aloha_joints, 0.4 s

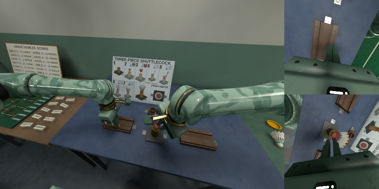R joints 103 25 -95 129 102 -92 5, 382 -19 991, 26 21 -94, 74 58 33, 10. L joints 102 54 -106 124 112 -85 4, 401 197 923, -1 -12 -99, -100 0 1, 0. Torso joints 308. Base. Camera 160 17 1352, 73 15 -66, 20 -98 0
[1.786, 0.936, -1.858, 2.158, 1.953, -1.478, 0.068, 0.00, 1.805, 0.440, -1.652, 2.246, 1.778, -1.610, 0.091, 0.09, 0.308, 0.000, 0.000, 0.000]

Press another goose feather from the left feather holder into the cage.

[1.865, 0.951, -1.811, 2.222, 2.026, -1.522, 0.041, 0.00, 1.833, 0.457, -1.646, 2.266, 1.812, -1.615, 0.111, 0.14, 0.308, 0.000, 0.000, 0.000]
